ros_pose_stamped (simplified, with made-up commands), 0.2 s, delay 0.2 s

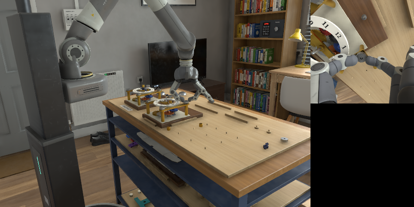R 493 -234 109, 0 0 -100, 69 -72 0, 16, tips 0 -22 158, 30 115 166, 0 17 160, -30 119 162. Base. Camera -375 -1000 461, 63 72 -30, 74 -67 -5
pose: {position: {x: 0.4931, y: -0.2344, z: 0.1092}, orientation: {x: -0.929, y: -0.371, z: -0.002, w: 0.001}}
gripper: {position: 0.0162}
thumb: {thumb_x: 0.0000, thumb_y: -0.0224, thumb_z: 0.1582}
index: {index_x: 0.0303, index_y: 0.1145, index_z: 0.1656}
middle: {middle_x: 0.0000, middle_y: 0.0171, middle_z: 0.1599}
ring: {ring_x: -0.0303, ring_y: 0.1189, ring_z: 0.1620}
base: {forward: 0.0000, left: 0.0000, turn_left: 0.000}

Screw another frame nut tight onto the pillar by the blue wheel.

pose: {position: {x: 0.4922, y: -0.2343, z: 0.1083}, orientation: {x: -0.996, y: 0.086, z: 0.000, w: 0.001}}
gripper: {position: 0.0015}
thumb: {thumb_x: 0.0000, thumb_y: -0.0144, thumb_z: 0.1544}
index: {index_x: 0.0303, index_y: 0.1170, index_z: 0.1633}
middle: {middle_x: 0.0000, middle_y: 0.0056, middle_z: 0.1545}
ring: {ring_x: -0.0303, ring_y: 0.1120, ring_z: 0.1674}
